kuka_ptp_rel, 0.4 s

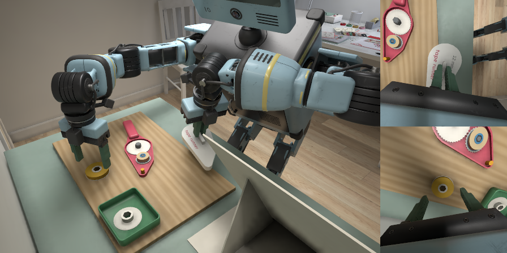R joints 131 14 -82 50 -91 99 -162, 680 -142 63, 1 2 -100, -32 95 2, 78. L joints 147 27 -96 107 120 -75 141, 436 25 96, -13 -26 -96, -89 45 0, 9. Torso joints 266. Base. Camera 945 428 544, -63 -54 -55, -65 76 -1

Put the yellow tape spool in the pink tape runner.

R: PTP_REL {A1 -0.55, A2 0.26, A3 -0.09, A4 -0.20, A5 0.18, A6 0.25, A7 0.04}
L: GRIP(0.5)
